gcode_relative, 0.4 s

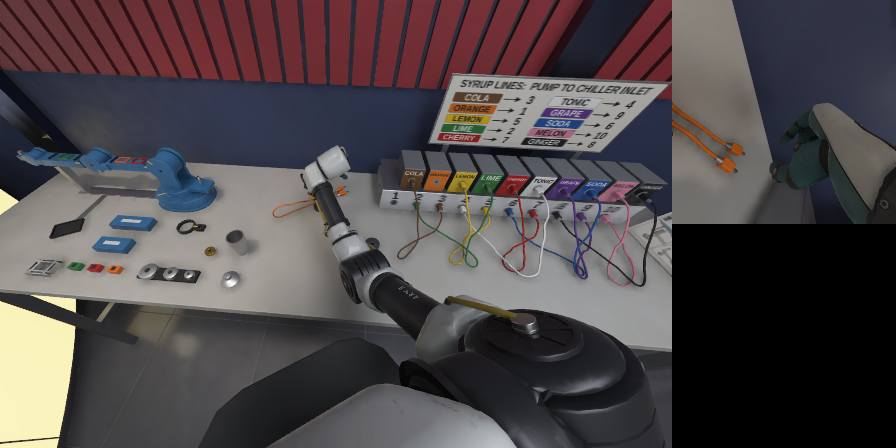R 678 -347 94, 15 -55 -82, 99 3 16, 15, tips 14 26 124, 15 69 125, 6 44 74, -10 40 66, -21 39 60. Base. Head -25 48. Camera 80 -37 600, 58 -28 -76, -42 -91 1

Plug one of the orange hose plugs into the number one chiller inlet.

G91 G1 X4.8 Y5.3 Z-38.1 A-5.5 B7.0 C8.5 S15.4
